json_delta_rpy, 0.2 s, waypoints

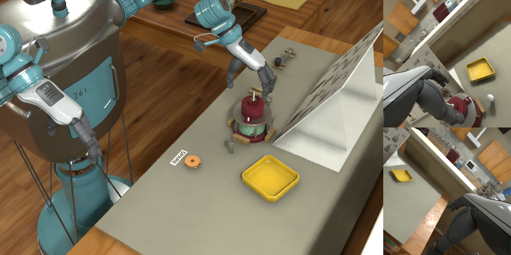R 433 -305 316, 0 0 -100, 100 0 0, 96, tips 15 -12 123, 21 106 124, 4 106 125. L 567 161 188, 0 -1 -100, -99 -17 0, 80, tips 15 1 125, 24 -94 125, 7 -93 125. Base. Camera 993 -702 944, -42 60 -68, 83 55 -3

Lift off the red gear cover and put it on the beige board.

{"right": {"position": {"x": 0.2, "y": -0.1, "z": 0.0}, "thumb": {"thumb_x": -0.1, "thumb_y": 0.0, "thumb_z": 0.0}}, "left": {"position": {"x": 1.7, "y": 31.8, "z": -4.0}, "rotation": {"roll": 0.0, "pitch": 0.0, "yaw": 2.5}, "thumb": {"thumb_x": 0.1, "thumb_y": 0.2, "thumb_z": 0.0}, "index": {"index_x": 0.0, "index_y": -0.4, "index_z": -0.1}, "middle": {"middle_x": 0.0, "middle_y": -0.5, "middle_z": 0.0}}, "base": {"forward": -0.1, "left": 0.1, "turn_left": 0.0}}
